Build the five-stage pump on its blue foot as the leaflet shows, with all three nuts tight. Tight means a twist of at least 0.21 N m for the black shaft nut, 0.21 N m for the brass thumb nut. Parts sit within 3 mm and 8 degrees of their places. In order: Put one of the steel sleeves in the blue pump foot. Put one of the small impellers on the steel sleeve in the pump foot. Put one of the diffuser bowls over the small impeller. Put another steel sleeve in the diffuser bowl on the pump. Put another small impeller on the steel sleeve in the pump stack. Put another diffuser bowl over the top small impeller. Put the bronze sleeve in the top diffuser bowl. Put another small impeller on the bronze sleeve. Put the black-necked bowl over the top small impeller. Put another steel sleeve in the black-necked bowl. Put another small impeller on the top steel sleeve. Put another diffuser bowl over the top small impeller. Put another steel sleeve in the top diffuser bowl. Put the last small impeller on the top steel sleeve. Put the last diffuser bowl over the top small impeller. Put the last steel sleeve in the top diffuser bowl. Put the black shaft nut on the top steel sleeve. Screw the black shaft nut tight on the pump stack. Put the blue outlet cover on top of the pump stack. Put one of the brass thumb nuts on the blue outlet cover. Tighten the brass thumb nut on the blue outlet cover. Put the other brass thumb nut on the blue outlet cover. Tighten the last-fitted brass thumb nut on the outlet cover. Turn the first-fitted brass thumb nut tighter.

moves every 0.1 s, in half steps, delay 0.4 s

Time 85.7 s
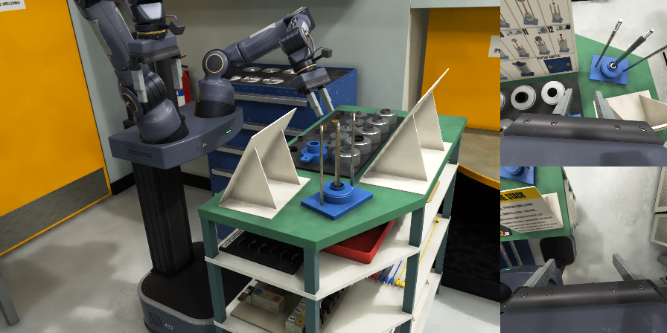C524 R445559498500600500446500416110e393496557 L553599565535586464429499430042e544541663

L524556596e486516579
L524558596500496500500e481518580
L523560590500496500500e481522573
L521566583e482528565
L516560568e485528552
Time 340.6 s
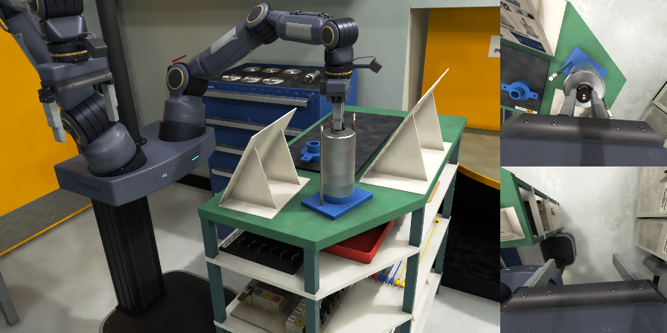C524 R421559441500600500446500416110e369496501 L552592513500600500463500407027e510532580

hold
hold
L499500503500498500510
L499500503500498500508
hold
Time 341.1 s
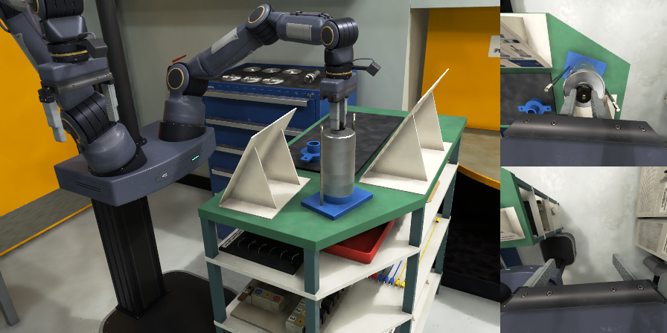C524 R421559441500600500446500416110e369496501 L552592513500600500438500421027e511533580

L499500503500500500500
L498498501
hold
L497496502500492500500
L499498503500452500500
L499498503500406500500
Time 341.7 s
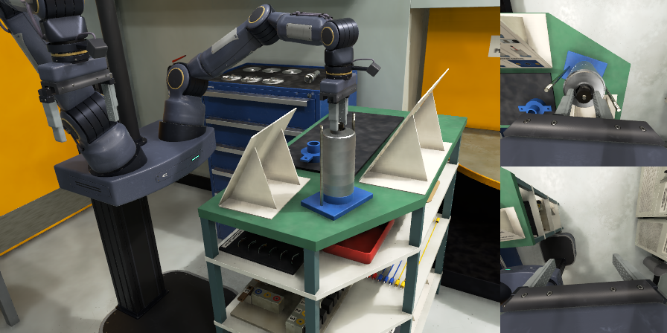C524 R421559441500600500446500416110e369496501 L552593513500600500439500421035e511533580

L498498501499382498500
L498498501499380498500e494494494
L498498504500376500500
L499500503498376501500
L498498501500378500500
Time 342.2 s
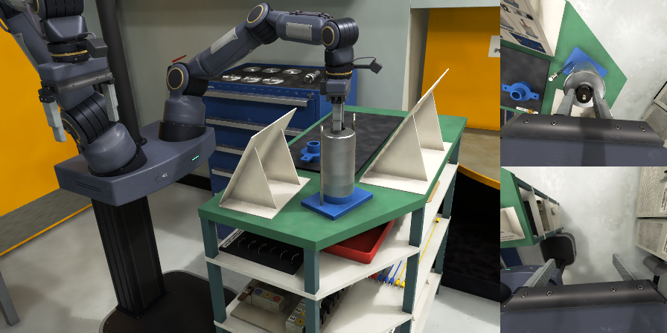C524 R421559441500600500446500416110e369496501 L552592513500600500488500401035e509531579

L498498501500384500500
L498498501500428500500
L499498503500470500500
hold
hold
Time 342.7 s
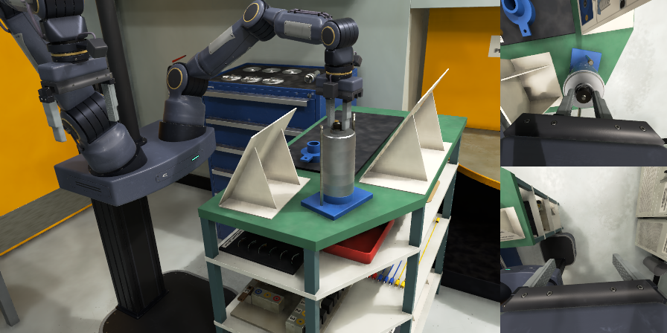C524 R421559441500600500446500416110e369496501 L552592513500600500582500443035e507529577

L498500504500500500465
hold
L499498503
hold
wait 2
L499498503499504498500
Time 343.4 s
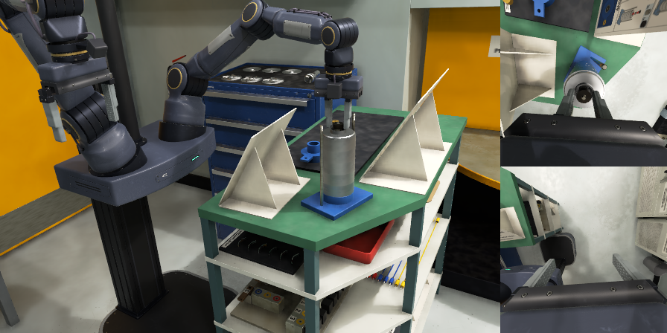C524 R421559441500600500446500416110e369496501 L552592513500600500589500454029e506529577

L499498503499518498500
L499498503500534500500
L498500504500544500500
L498500501500544500500
L499498503500544500500
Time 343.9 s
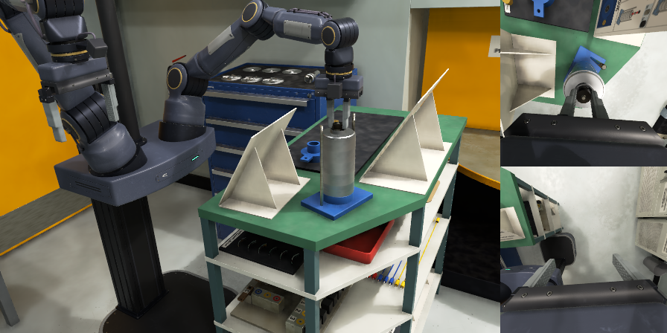C524 R421559441500600500446500416110e369496501 L552592513500600500588500452026e506528577

L498498501500544500500
L499498503500544500500
L498498504500546500500
L498498501500544500500
L498498501500544500500
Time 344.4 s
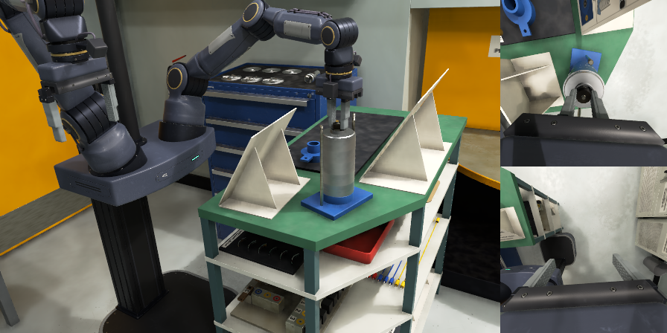C524 R421559441500600500446500416110e369496501 L552592513500600500561500421026e507529578

L499500503500544500500
L499500503500544500500
L498498504500544500500
L499498503500544500500
L499498503498544501500
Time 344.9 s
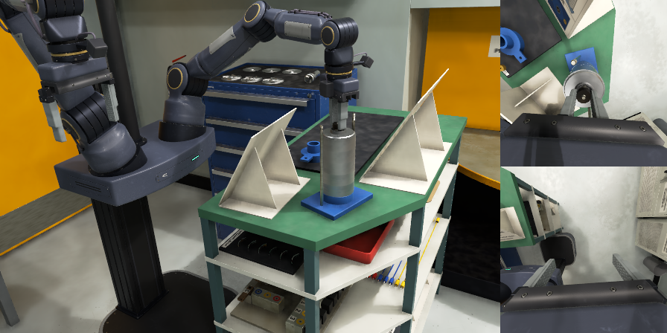C524 R421559441500600500446500416110e369496501 L552592513500600500525500403026e508530578

L498498501500544500500
L497498502500544500500e508510505
L497498502500544500500
L499500503500542500500
L499500503500542500500
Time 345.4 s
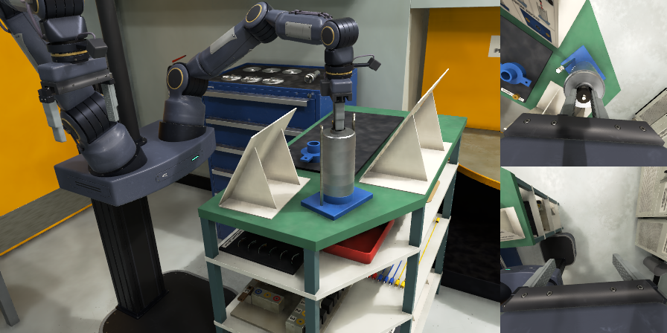C524 R421559441500600500446500416110e369496501 L552592513500600500485500401026e509531579

L499498503500544500500
L499498503498542501500
L499498503500526500500
hold
hold
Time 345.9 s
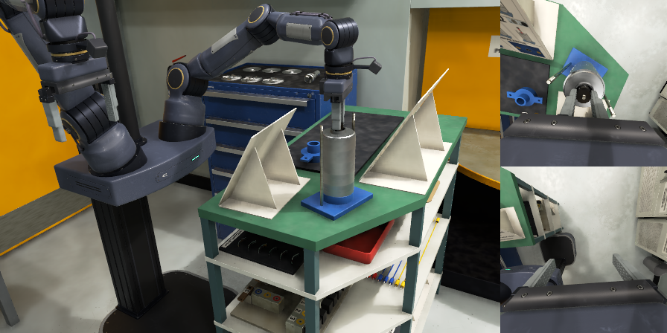C524 R421559441500600500446500416110e369496501 L552592513500600500452500412026e511533580

hold
L498494501
L498490501
L497488502
L498490504
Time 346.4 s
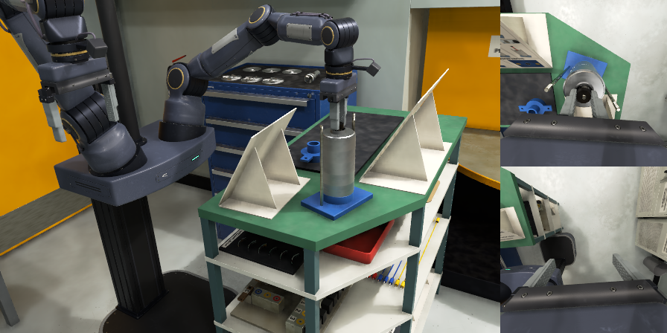C524 R421559441500600500446500416110e369496501 L552592513500600500439500421026e511533580

hold
L499496503
hold
hold
L498498501500452500500
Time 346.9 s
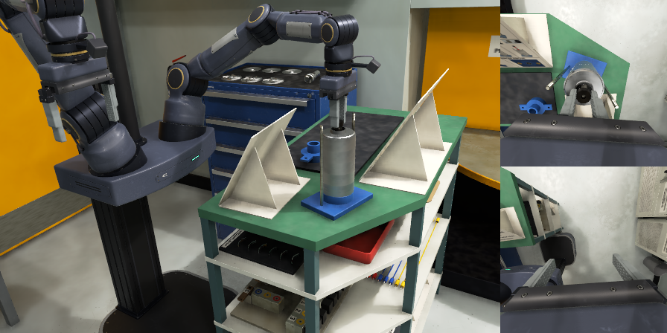C524 R421559441500600500446500416110e369496501 L552591513500600500439500421026e510533580

L498498501500404500500
L499498503499378498500
L499498503499376498500
L498498504500378500500
L499498503500378500500
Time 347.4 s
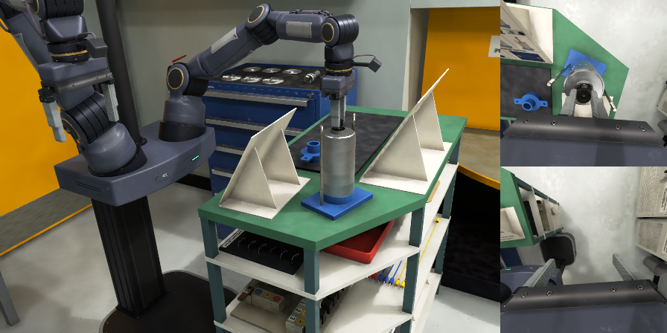C524 R421559441500600500446500416110e369496501 L552590513500600500466500406026e510532579

L499498503500378500500
L498498501500376500500e493498493
L498498504500378500500
L498500504500392500500
L499498503500454500500
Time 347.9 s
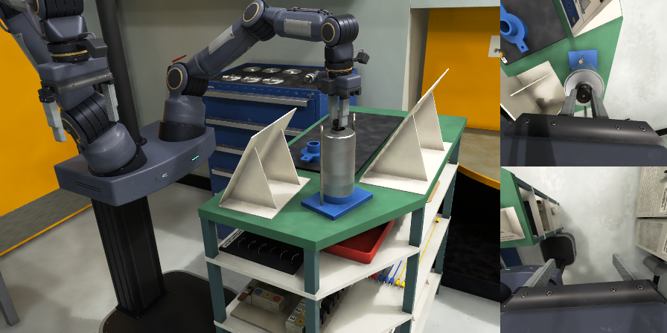C524 R421559441500600500446500416110e369496501 L552590513500600500569500428026e507529577

L498500501500526500500
L499500503500564500500
L499500503500572500500
L498500504500574500500
L498500504500574500500
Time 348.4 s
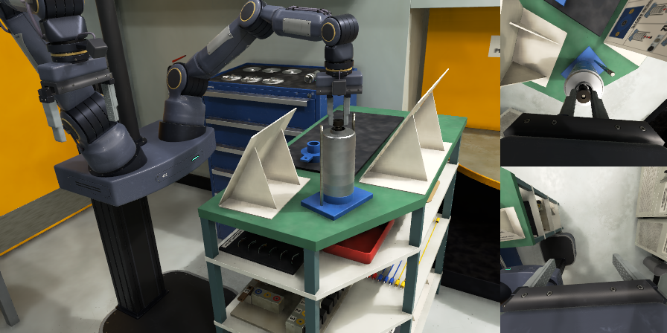C524 R421559441500600500446500416110e369496501 L552590513500600500597500477026e506528576

L499500503500572500500
L499500503500574500500
L498500501500572500500
L498500501498572501500
L499500503498572501500
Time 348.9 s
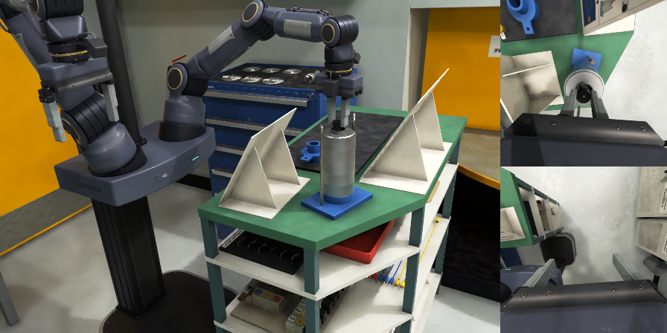C524 R421559441500600500446500416110e369496501 L552591513500600501557501418026e507529577

L499500503499572498500
L498500504499572498500
L498500501500572500500
L499500503500574500500
L499500503500570500500
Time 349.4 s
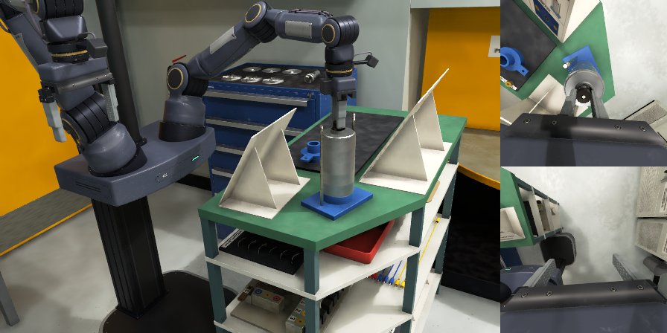C524 R421559441500600500446500416110e369496501 L552591513500600500496500400026e509531579

L499498503500544500500e509512504
L499498503500516500500
hold
hold
L497500502500454500500
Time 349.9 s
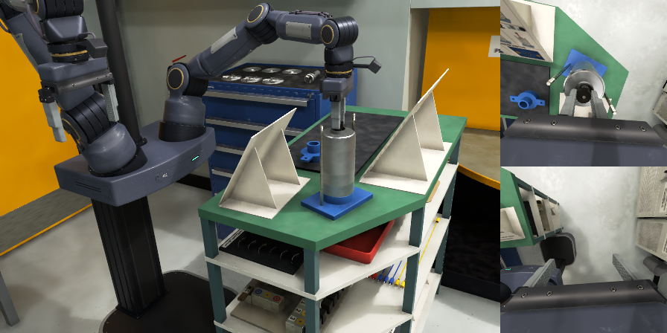C524 R421559441500600500446500416110e369496501 L552592513500600500447500415026e510533580

L497500502500408500500
L499498503500386500500
L499498503500384500500
L499500503499384498500
L499500503499384498500
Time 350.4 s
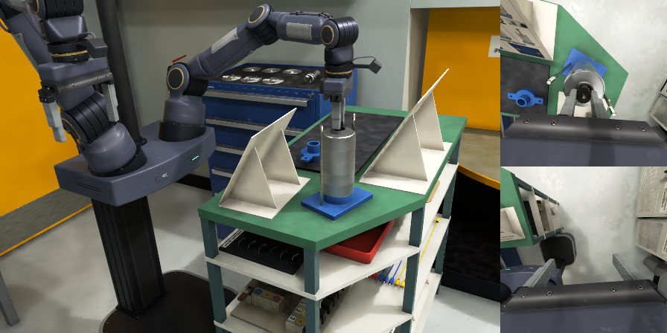C524 R421559441500600500446500416110e369496501 L552592513500600500475500403026e510532580

L498498501500384500500
L499498503500384500500
L498500504500384500500
L498500504500388500512
L499500503500428500500
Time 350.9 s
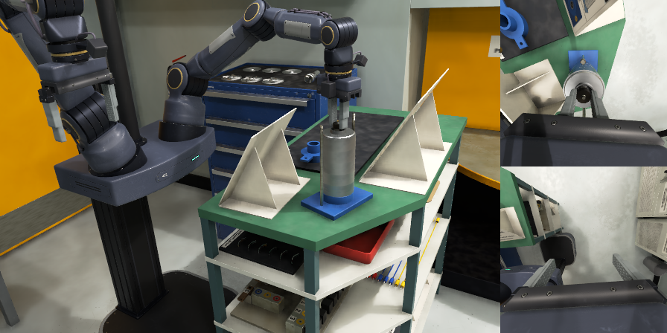C524 R421559441500600500446500416110e369496501 L552592513500600500571500430026e507529578

L499498503500472500500
L499498503500496500500
hold
hold
L498500501497500499500
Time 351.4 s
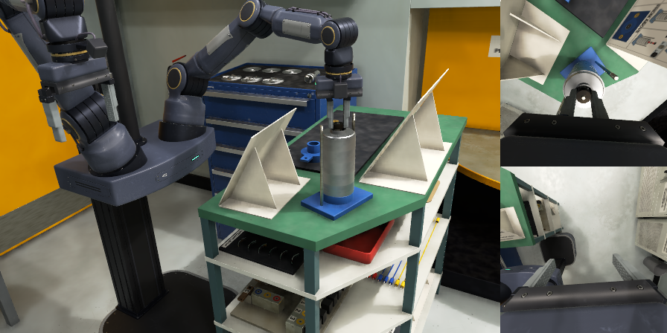C524 R421559441500600500446500416110e369496501 L552592513500600500600500496035e505527576

L498498501486500500500
L498498501472500501500
L499496503466500502500e513484570
L498496501463500502500
L499494498461500501500
L499494498461500501500
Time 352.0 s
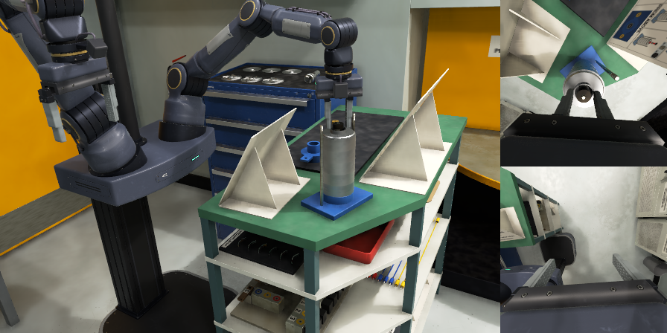C524 R421559441500600500446500416110e369496501 L552592513500600494600499496038e505525581

L500496500462500503500
L498498501462500503500
L497496499462500503500
L498496501463500502500
L498496501463500502500
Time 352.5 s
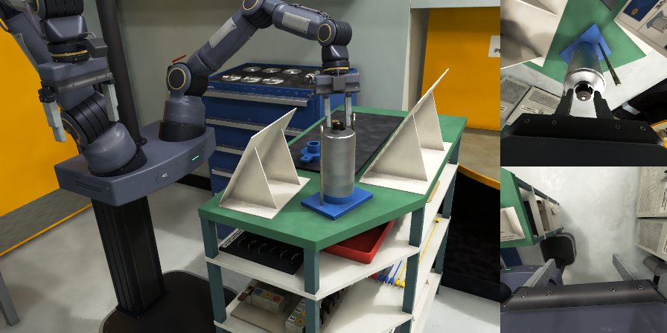C524 R421559441500600500446500416110e369496501 L552592512499592461600499496038e508522599

L498496501468500501462
L498496501479500501500
hold
L498498501
hold
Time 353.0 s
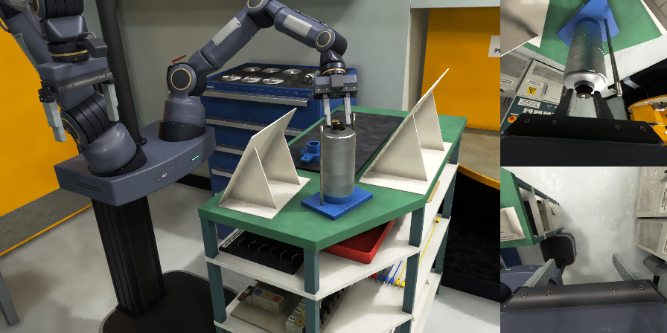C524 R421559442500600500446500416110e369496501 L552591512498573432600500496038e511526614

hold
hold
hold
L498486501
L498472501
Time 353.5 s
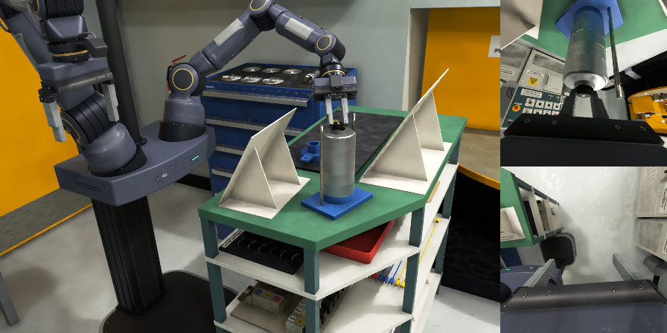C524 R421559441500600500446500416110e369496501 L552591512497571429600500496026e511527616

L498460501
L498456504
L499444517504500500500
L500438538511500498500
L501454574522500498500
L499482604532502499500
L501500619538500500500
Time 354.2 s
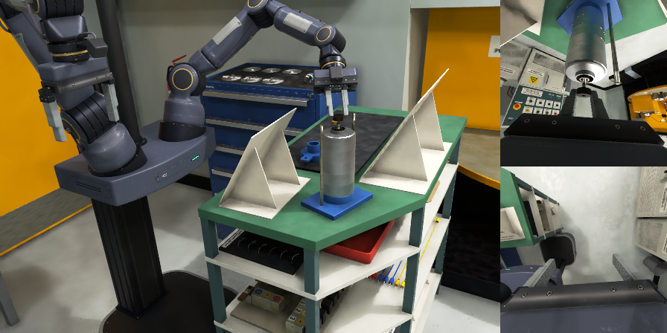C524 R421559441500600500446500416110e369496501 L552583512497571430600500496026e508523616

L501504624539500499500
L502508626542500500500
L502512628544500499500
L501518624544500499500
L501522627547500499500
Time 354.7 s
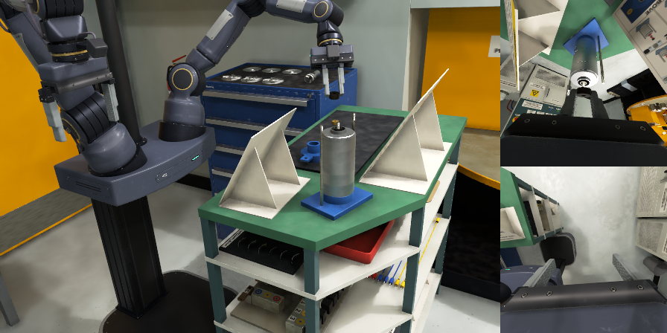C524 R421559442500600500446500416110e369496501 L553576535499586448600500496026e498513621

L502530626548500498500
L502538621548502498500
L501550615544502499500
L501558605539500499500
L501566605537500498500
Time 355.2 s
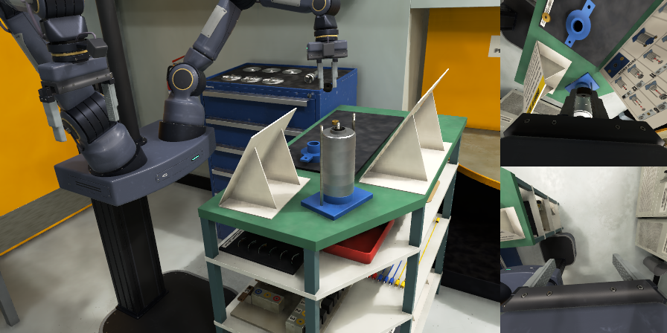C524 R421559442500600500446500416110e370496500 L554581569500599488600500496026e492509623

L500570599537500498500
L500572594535500500500e524520501
L500572592537500498500
L502574591537500498500
L502576586537500498500
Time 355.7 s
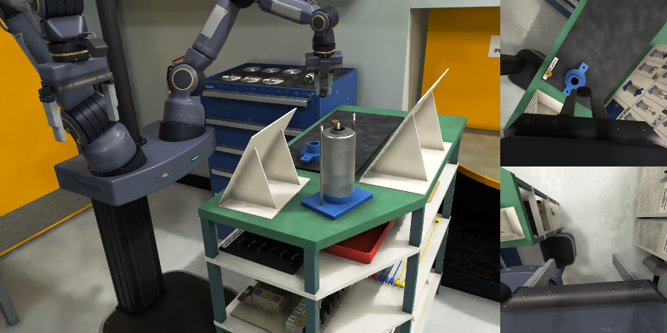C524 R421559442500600500446500416110e370496500 L554594594501598520600500496026e493510623

L499576583537500498500
L498578581537500498500
L499576571536500497500
L500578561534500498500
L499572540521502499500
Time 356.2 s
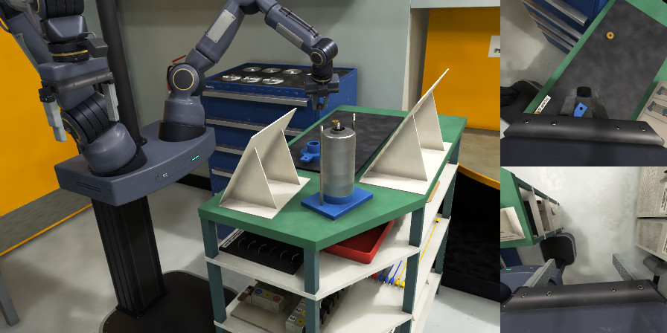C524 R421559442500600500446500416110e370496500 L555614618501586550600501496026e502517621

L498568523e536552494
L498556508
L498546504
L500528500
L498520501500500500516
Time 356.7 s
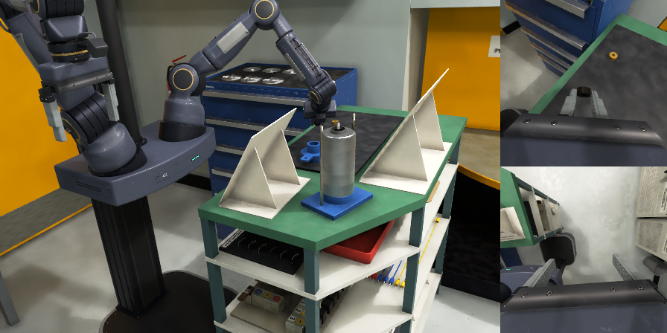C524 R421559442500600500446500416110e369496501 L555634633502571571600501496026e514531616

L497510499
hold
hold
hold
L498498501
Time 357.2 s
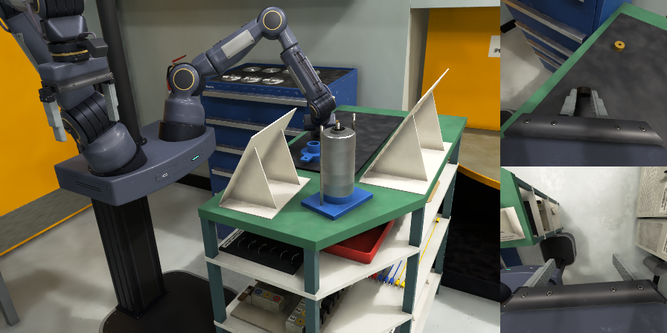C524 R421559442500600500446500416110e369496501 L555643633502571571600501496027e517536615

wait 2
L498498501486500500500
L498496501471498499500
L498494501462498500500
L499494498461500501500
L499494498461500501500
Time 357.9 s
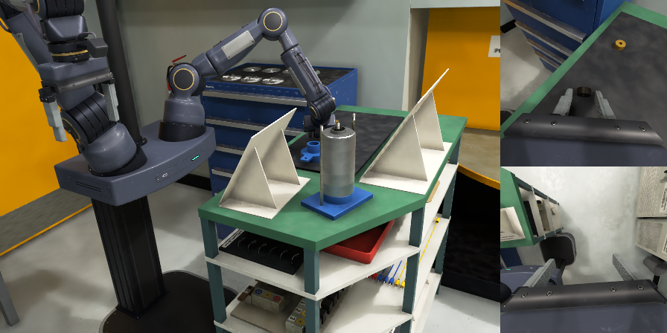C524 R421559441500600500446500416110e369496501 L555644633502573568600501496042e517536616

L499494498461500501500
L498496501461500501500
L499500503461500501500
L498502501461500501500
L498500501461500501500
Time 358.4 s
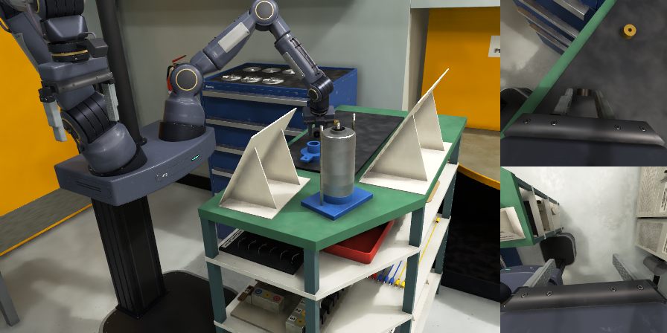C524 R421559442500600500446500416110e370496500 L555642633501593537600500496042e509528631

L499498503461500501500
L499498503461500501500
L498500501459500502500
L497498499459500502500
L498498501461500501500e473542563
